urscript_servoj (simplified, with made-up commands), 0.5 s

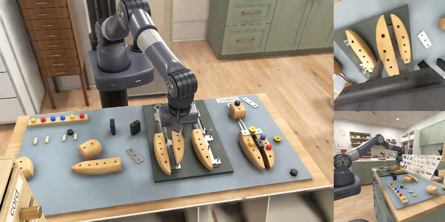R joints -8 63 35 2 89 18, 665 99 105, -13 2 -99, -16 -99 0, 37. Torso joints 541. Base. Camera 1285 -153 766, -72 25 -64, 32 95 1
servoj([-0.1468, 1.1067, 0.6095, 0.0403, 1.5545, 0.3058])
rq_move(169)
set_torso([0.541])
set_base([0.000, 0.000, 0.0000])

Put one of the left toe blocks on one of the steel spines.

servoj([-0.1449, 1.1131, 0.6171, 0.0406, 1.5398, 0.3035])
rq_move(184)
